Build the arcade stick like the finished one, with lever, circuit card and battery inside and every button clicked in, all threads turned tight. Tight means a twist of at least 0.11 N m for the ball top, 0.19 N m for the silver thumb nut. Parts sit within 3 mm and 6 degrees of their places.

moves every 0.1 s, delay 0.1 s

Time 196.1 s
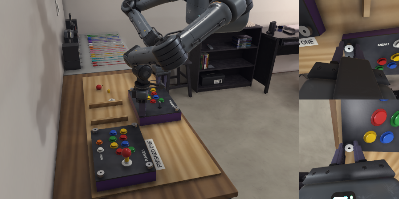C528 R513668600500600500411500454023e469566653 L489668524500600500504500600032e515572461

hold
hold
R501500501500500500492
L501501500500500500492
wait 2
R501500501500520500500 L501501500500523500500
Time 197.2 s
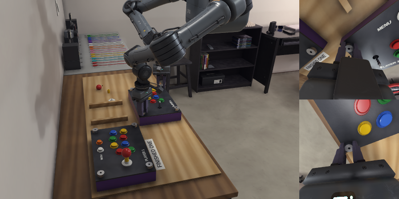C528 R512668600500600500401500517022e472570657 L489668524500600501573500569022e512567461

R501500501500548500500 L501501499499556500500
R501500501500548500500 L501501499499556500500e491485505
R501500501500548500500 L501501499499555500500
R501500501500548500500 L500501499499555500500
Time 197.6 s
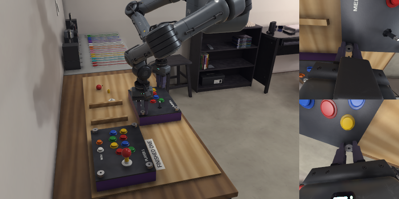C528 R512668600500600500438500578022e475573660 L489668524501600500600500491022e508561463

R501500501500548500500e505505506 L500501499499555500500e490484507
R501500501500548500500 L500501499499555501500
R501500500500548500500 L500501499499555501500
R501500500500548500500 L500501499500556500500e491484509
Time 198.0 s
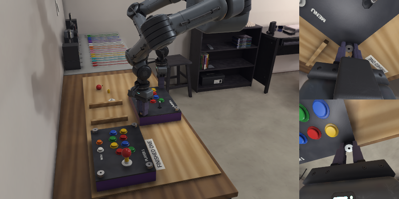C528 R512668600500600500506500600022e478575662 L489668524500600500560500420022e504555466

R501500500500548500500 L500501499500556500500
R501500500500547500500e505505504 L500501499499555501500e495493505
R501500500500547500500 L500501500499555501500e498497502
R501500500500547500500 L500501500500555500500e499500502
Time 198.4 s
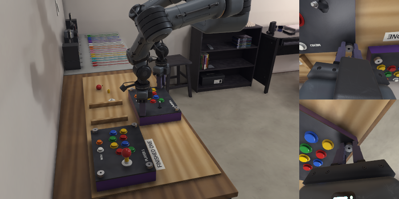C528 R512668600500600500577500564022e480578664 L489668524500600500469500405022e502551469

R501500500500548500500 L500501500500555500500e502503497
R501500500500548500500 L500501500500555500500e500500500
R501500500500547500500 L500501500500555500500e500500500
R501500500500547500500e500500499 L500501500500555500500e501502500
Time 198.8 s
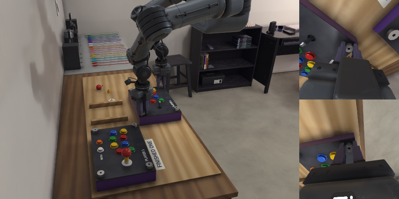C528 R513668600500600500600500497022e483580666 L489668524500600500408500460022e502551468

R501500500500547500500e496497497 L500501500500555500500e500500501
R501500500500547500500 L500501500500556501500e500500500
R501500500500548500500 L500501500500556501500e499499502
R501500500500548500500 L500501500500555500500
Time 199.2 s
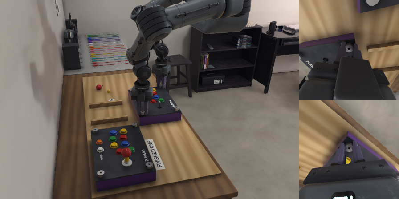C528 R513668600500600500573500431022e483580666 L489668524500600500409500542022e502550469

R500500500500544500510 L500501500500551500510
R500500500500527500500 L501501500500532501500
hold
hold
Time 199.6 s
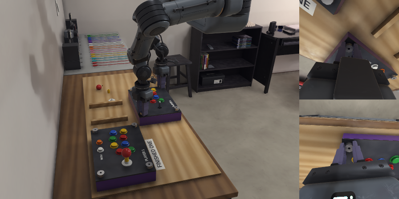C528 R513668600500600500546500411032e484581667 L489668524500600500432499574025e500547471

L501501500500500500500
R500500500
R500500500500496500500 L499500501500496500500
R500500500500477500500e495496496 L499500501500476500500
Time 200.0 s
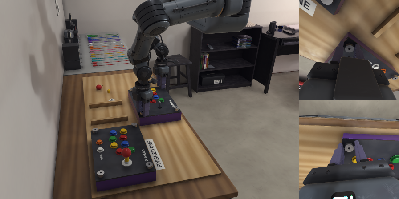C528 R513668600500600500549500413032e484581667 L489668524500600500431500572032e500547471

R500500500500455500500 L500500500500455500500
R500500500500446500500 L500500499500446500500
R501500500500444500500 L500500500500444500500
R500500500500444500500e493493494 L500500500500444500500
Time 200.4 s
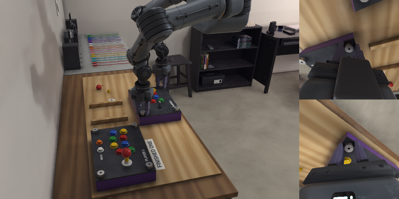C528 R513668600500600500595500470032e482579665 L489668524500600500400500504032e504554467

R500500500500444500500 L500500500500444500500
R499500500500444500500 L500500500500444500500
R500500500500444500500e492493494 L500500500500444500500
R500500500500444500500 L500500499500444500500
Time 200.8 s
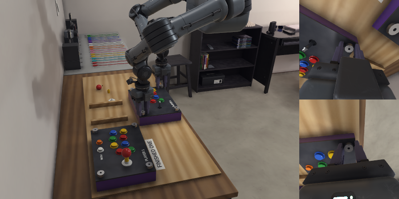C528 R513668600500600500585500553032e478576663 L489668524500600500431500427032e508561464

R500500500500444500500 L500500500500444500500
R500500500500444500500e493493495 L500500500500444500500e507512497
R500500500500444500500 L500500500500445500500
R500500500500444500500 L499500500500445500500
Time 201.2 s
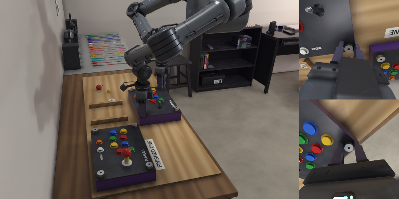C528 R513668600500600500516500599032e475573660 L489668524500600500510500400032e511567462

R500500500500445500500e492491494 L501501500500444500500
R500500501500445500500 L500500501500444500500
R500500500500444500500 L499500500500444500500e506510499
R500500500500444500500 L500500500500444500500e501502500
